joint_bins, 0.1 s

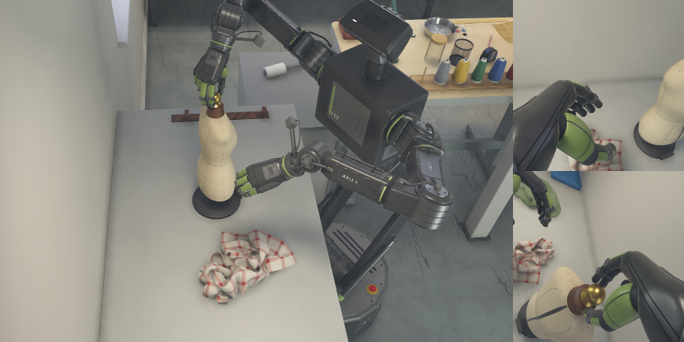R joints 140 55 -107 107 109 -72 26, 442 -196 461, 0 0 -100, 89 45 0, 39, tips 15 20 125, 24 74 125, 6 74 126, -10 40 66, -22 39 60. L joints 114 46 -101 115 88 -45 73, 466 32 355, -11 -51 -85, -97 23 -1, 59, tips 15 -9 124, 21 -84 126, 4 -84 126, -13 -84 121, -28 -86 109. Torso joints 457. Base. Camera 1084 831 1509, -41 -52 -75, -82 58 4

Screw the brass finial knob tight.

119 127 133 116 147 125 85 105 128 128 128 128 128 128 128 128 128 128 128 128 128 128 128 128 128 128 128 128 128 128 158 128 128 128 128 128 128 128 128 128 128 128 128 128 128 128 128 128 128 128
